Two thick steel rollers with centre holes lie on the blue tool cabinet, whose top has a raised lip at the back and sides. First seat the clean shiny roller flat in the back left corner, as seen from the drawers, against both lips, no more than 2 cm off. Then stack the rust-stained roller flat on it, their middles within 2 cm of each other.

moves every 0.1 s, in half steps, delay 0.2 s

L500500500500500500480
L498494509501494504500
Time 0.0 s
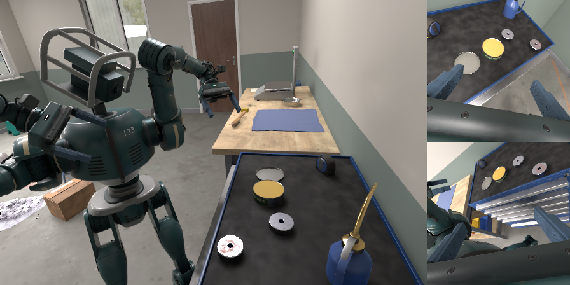C525 R424558385581555521496541409110e340574329 L508569453534564431414493450110e462513424

L497484524503482511500
L491470545508464520500
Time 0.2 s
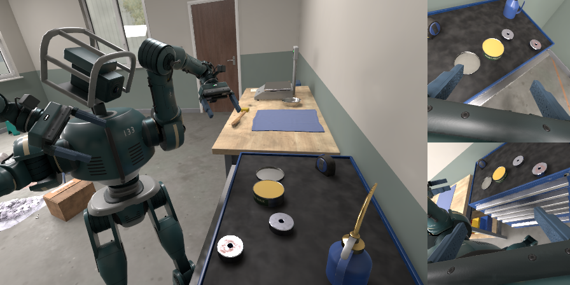C525 R424558385581555521496541409110e340574329 L508569454535564432415492449101e462513424

L482458564513446529500
L470446580517426535500
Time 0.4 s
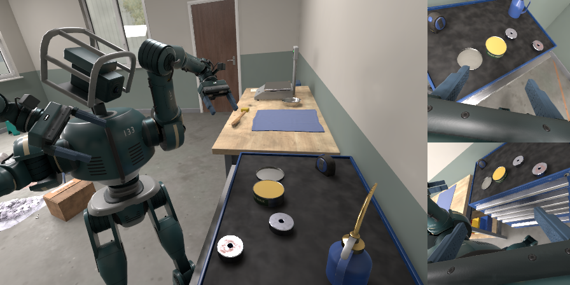C525 R424558385581555521496541409110e340574329 L507566458538568438422487439090e463514423

L460436589522408537500
L451432586524398539500
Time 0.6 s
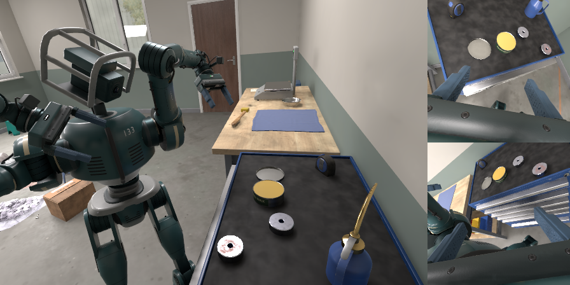C525 R424558385581555521496541409110e340574329 L504560467543577452442483421090e464516419

L445432573525394534500e566544463
L441432560528392529500e559546467
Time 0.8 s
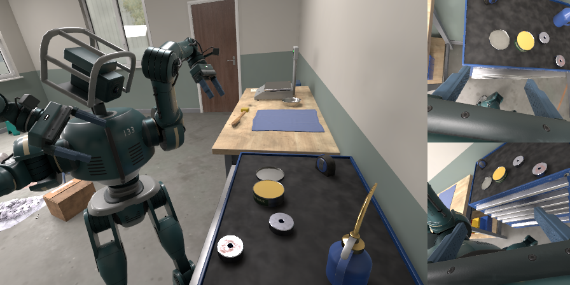C525 R424558385581555521496541409110e340574329 L499553476545586475477484404090e468520415

L439432548529390527500e555546473
L437434534530390524500
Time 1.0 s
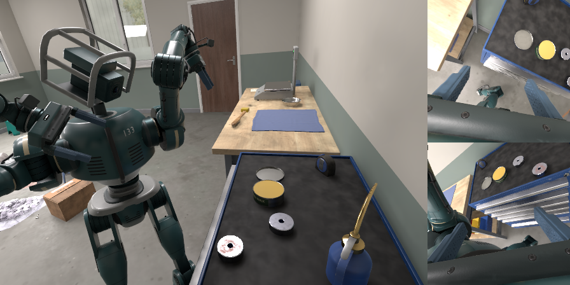C525 R424558385581555521496541409110e340574329 L493546482539592501517493402090e474524412

L438434523532388524500
L440438510534388521500
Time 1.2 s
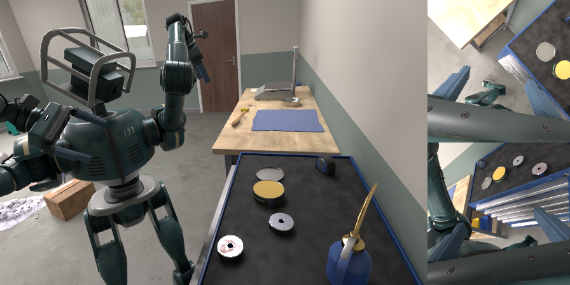C525 R424558385581555521496541409110e340574329 L486539486526594523554506416090e481529410

L443440497533392519500
L445442485533390519500
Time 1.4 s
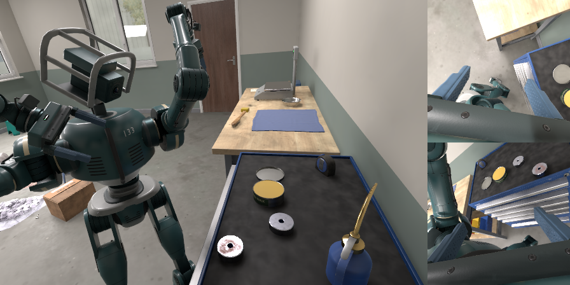C525 R424558385581555521496541409110e340574329 L479532487505591541581520445090e491534411

L451446475533390519500
L456450465533390519500e596544575
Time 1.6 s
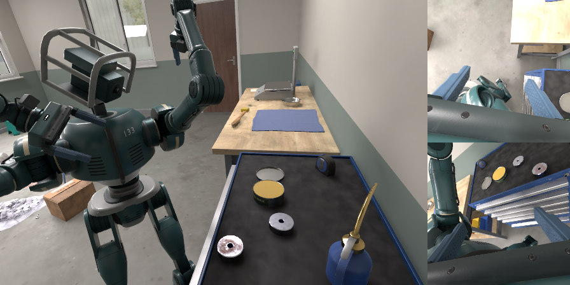C525 R424558385581555521496541409110e340574329 L473526485481585549594530484090e501539415

L461454453531392520500e587540586
L470460442529390520500
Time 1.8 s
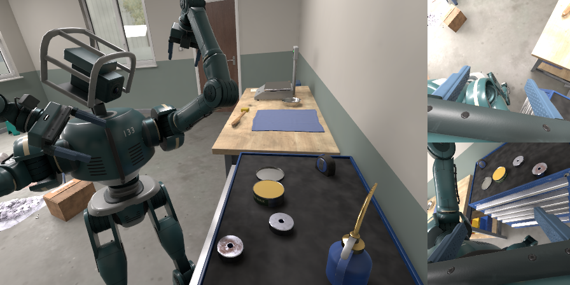C525 R424558385581555521496541409110e340574329 L469521481457577546590536525090e510544423

L478466434529390520500
L489472424527388521500e556532617
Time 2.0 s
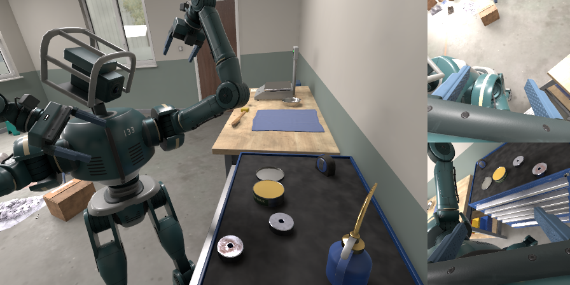C525 R424558385581555521496541409110e340574329 L466516475436569532571537560090e518548432

L500480416525390520500e544530618
L514492410524390518500
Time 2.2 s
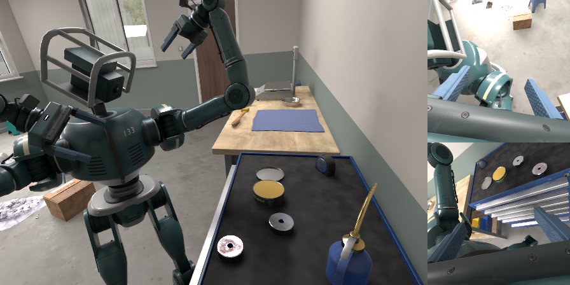C525 R424558385581555521496541409110e340574329 L465513466422562510537533587090e524551443

L527500398524388518500
L545512392520388517500
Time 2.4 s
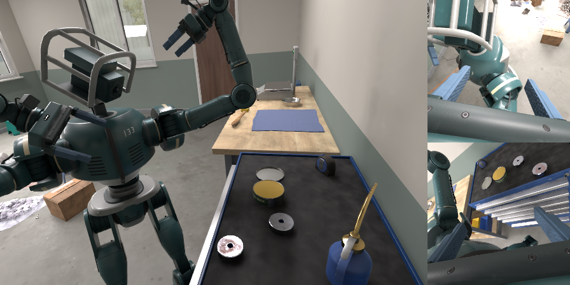C525 R424558385581555521496541409110e340574329 L466512457419557483498526597090e527554455

L560522388519388515500
L571532389517392514500
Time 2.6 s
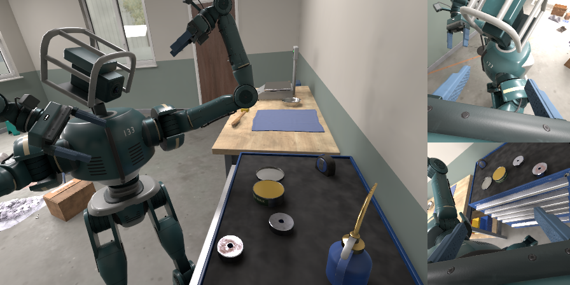C525 R424558385581555521496541409110e340574329 L471513446428554457459517590090e529557463

L576542393514402512500
L582550398512410511500
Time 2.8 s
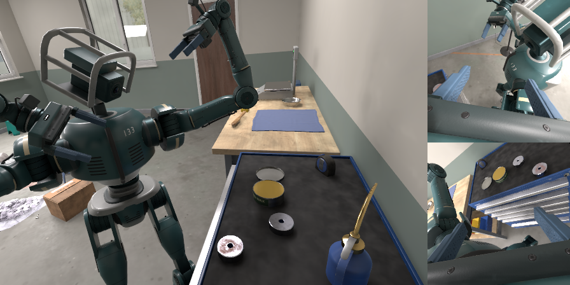C525 R424558385581555521496541409110e340574329 L479517434446554436427508568090e529559470

L584558405509418510500
L580564411509428508500
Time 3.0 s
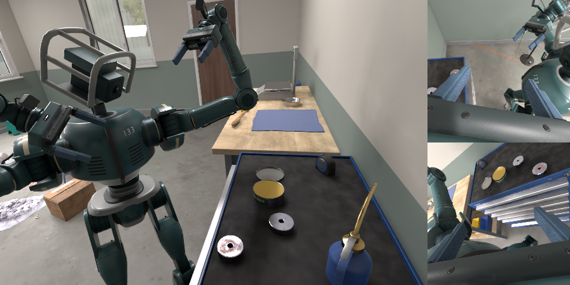C525 R424558385581555521496541409110e340574329 L487522424467556424409502541090e529562474

L575568417508438506500
L574576419506444505500
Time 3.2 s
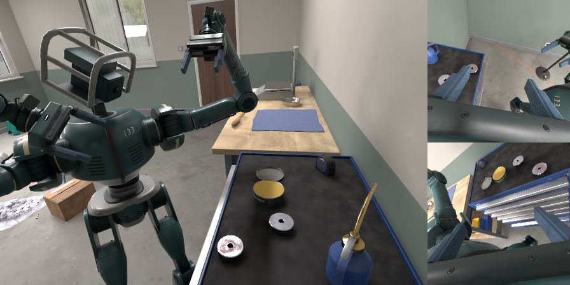C525 R424558385581555521496541409110e340574329 L496528415486557419401498516090e529565477

L567580425505452503500
L565588430505458503500
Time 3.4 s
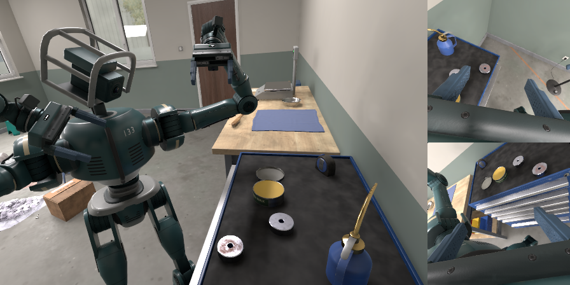C525 R424558385581555521496541409110e340574329 L504536406501559420400495495090e530568479

L560592436503462503500
L555598439502468501500
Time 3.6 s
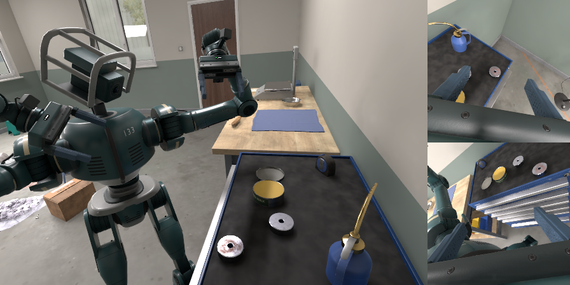C525 R424558385581555521496541409110e340574329 L511545399513561422402494480090e530571480

L550600445502472501500
L548604450502476501500
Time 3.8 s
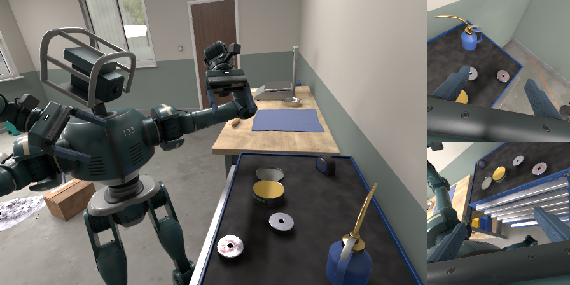C525 R424558385581555521496541409110e340574329 L517555392521562425406493468090e530574482

L542608454501480502500
L538614459500486500500
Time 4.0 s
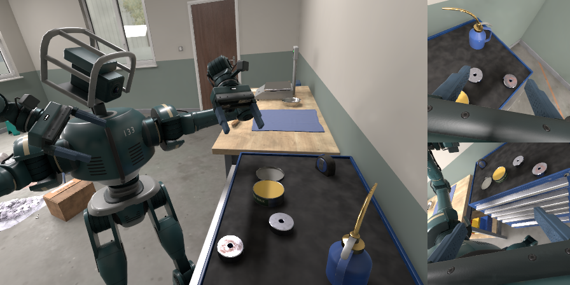C525 R424558385581555521496541409110e340574329 L522566387527563427409493459090e529576483

L533616465502488499500
L529612470502492499500
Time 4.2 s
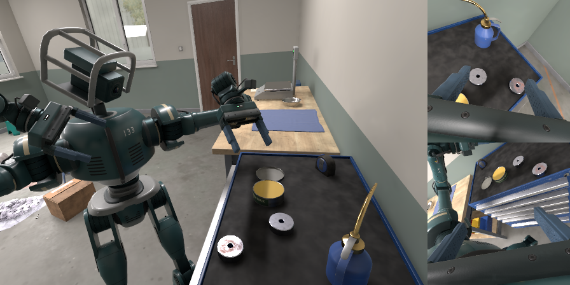C525 R424558385581555521496541409110e340574329 L526578383531563429412492454090e529579485

L523606474500494500500
L518592482
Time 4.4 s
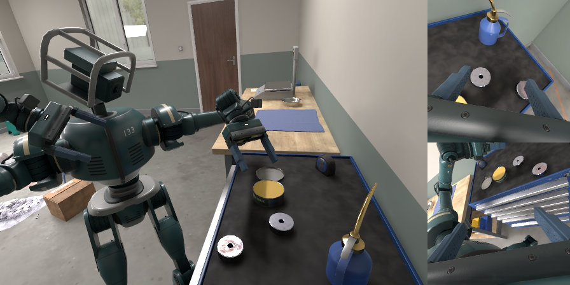C525 R424558385581555521496541409110e340574329 L530590380534564431413493451090e529581486

L513578488
L508560491
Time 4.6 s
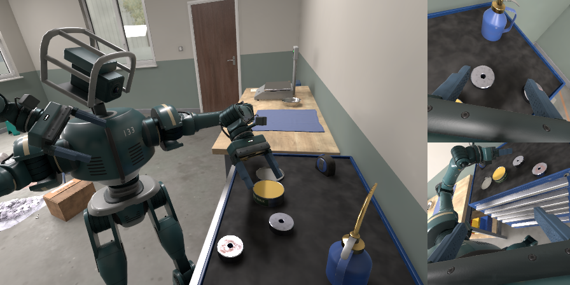C525 R424558385581555521496541409110e340574329 L532600378534564431414492450090e528583487

L505542494
L501522498
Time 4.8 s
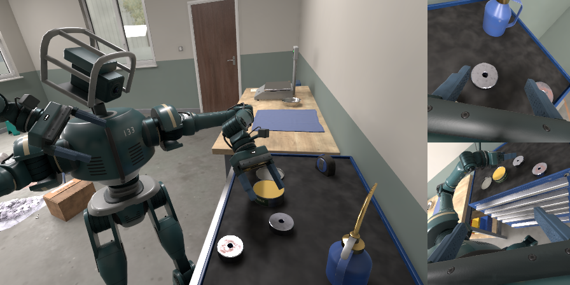C525 R424558385581555521496541409110e340574329 L533607377534564431414493450090e528584487

hold
hold
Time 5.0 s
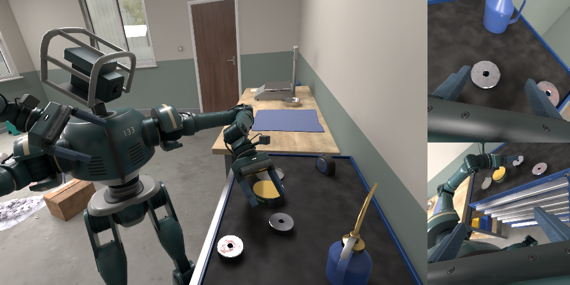C525 R424558385581555521496541409110e340574329 L533610376534564431414493450090e528584487

hold
hold
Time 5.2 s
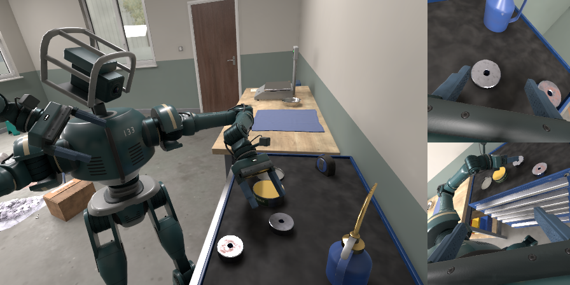C525 R424558385581555521496541409110e340574329 L533610376534564431414493450090e528584487

L509510495502496499500
L515522489506494498500
L524538484510490497500e509512466
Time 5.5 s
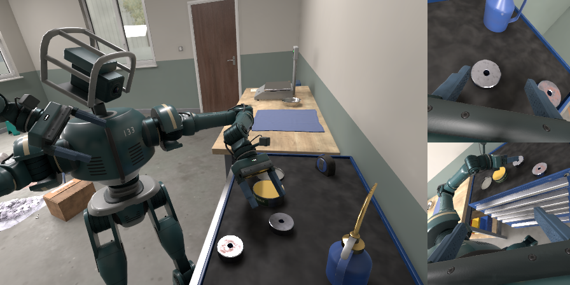C525 R424558385581555521496541409110e340574329 L533610376535564432414493449090e528585487

L530548482511486497500e509516462
L528550483510488497500e507516460
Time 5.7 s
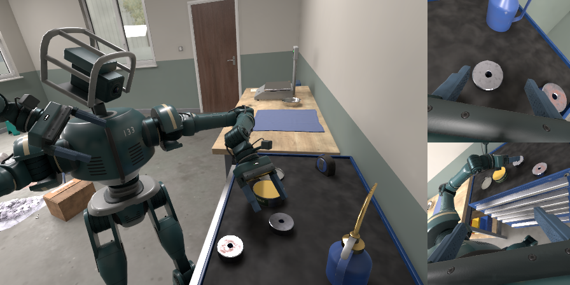C525 R424558385581555521496541409110e340574329 L536614375538566435416495446090e529586484

L523546485508492498500
L515536489
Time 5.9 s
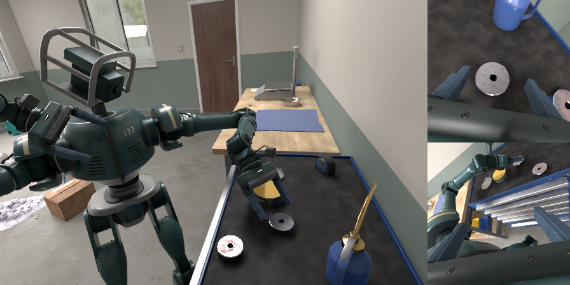C525 R424558385581555521496541409110e340574329 L539619373541568439418498442090e530588480

L508526493
L503512497
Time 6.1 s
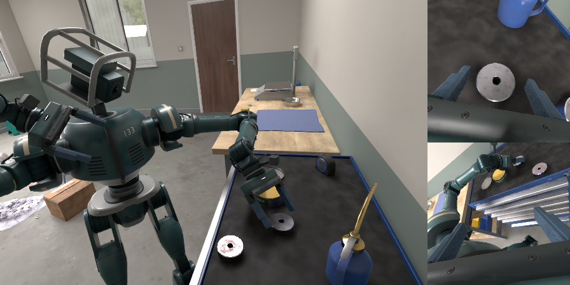C525 R424558385581555521496541409110e340574329 L541623371543569441419500441090e530589477

hold
hold
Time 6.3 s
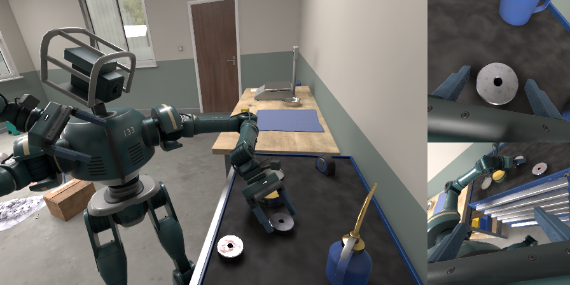C525 R424558385581555521496541409110e340574329 L541625371543569441419500441090e530590477

L500500500
L500500500500500500460
L500500500500500500460
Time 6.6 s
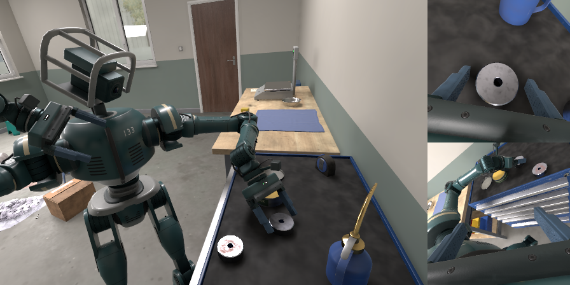C525 R424558385581555521496541409110e340574329 L541625371543568441419500441090e530590477

L500500500500500500460
L500500500500500500460
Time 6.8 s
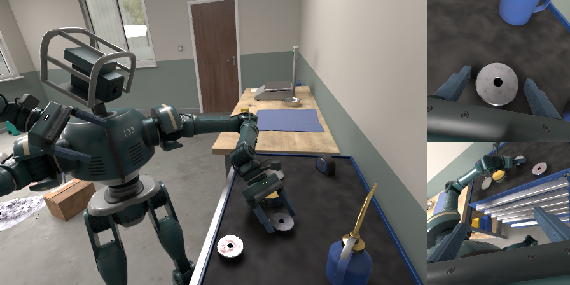C525 R424558385581555521496541409110e340574329 L541625371543568441419500441078e530590477

L500500500500500500460
L500500500500500500490
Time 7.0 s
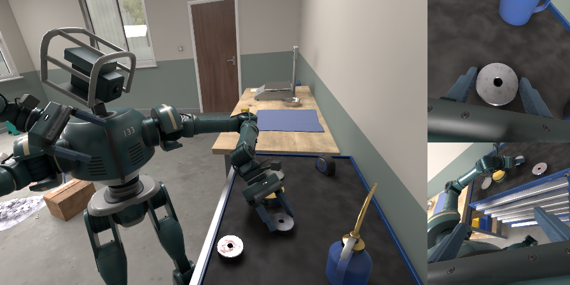C525 R424558385581555521496541409110e340574329 L541625371543568441419500441068e530590477

L500498500500500500490
L500482500500500500490
L503458503
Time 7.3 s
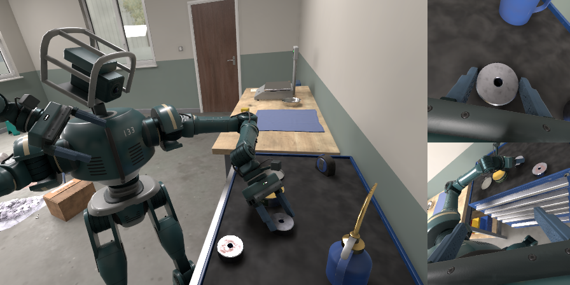C525 R424558385581555521496541409110e340574329 L541625371543568441419500441068e530590477

L512426511498498499500
L522408525499496498500
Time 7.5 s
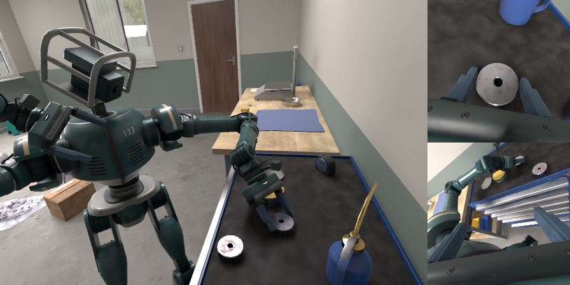C525 R424558385581555521496541409110e340574329 L541623371543569442419500441068e530589477

L542410544499494498500
L557428558498492499500
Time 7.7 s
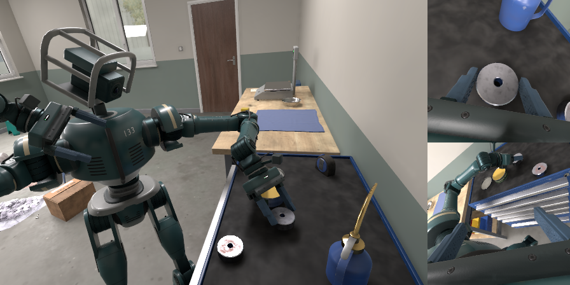C525 R424558385581555521496541409110e340574329 L543616373543569442420500440068e530587479

L572448572498492499500
L578464577499492498500
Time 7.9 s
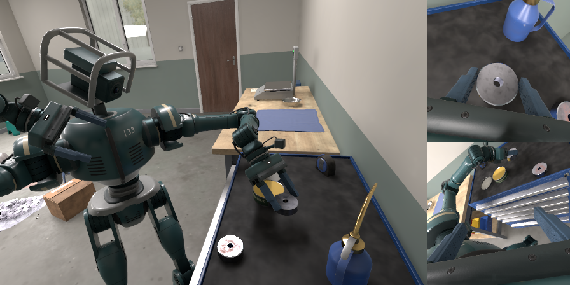C525 R424558385581555521496541409110e340574329 L548607377545569443421500438068e529584484

L581478582499492498500
L578486579499492498500
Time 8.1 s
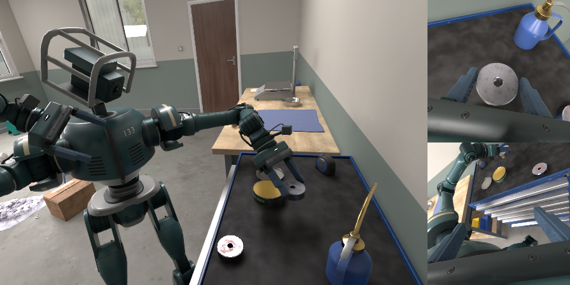C525 R424558385581555521496541409110e340574329 L556603385546569444423500436068e527581491

L581488582499492498500
L579488581499492498500
